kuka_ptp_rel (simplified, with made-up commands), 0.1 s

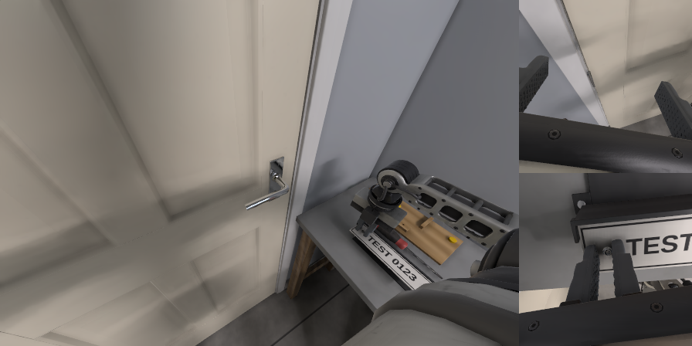R joints -34 57 23 116 -121 89 88, 264 -446 873, 0 0 -100, -98 -20 0, 15. L joints 97 134 -44 121 -51 79 -29, 222 445 1326, 83 -15 -54, -34 -90 -28, 110. Torso joints 484. Base. Head -26 41. Camera 116 -37 1365, 68 -33 -66, -44 -90 0

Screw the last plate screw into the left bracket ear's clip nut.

R: PTP_REL {A1 -1.65, A2 1.86, A3 0.08, A4 0.02, A5 1.14, A6 -1.86, A7 -10.83}
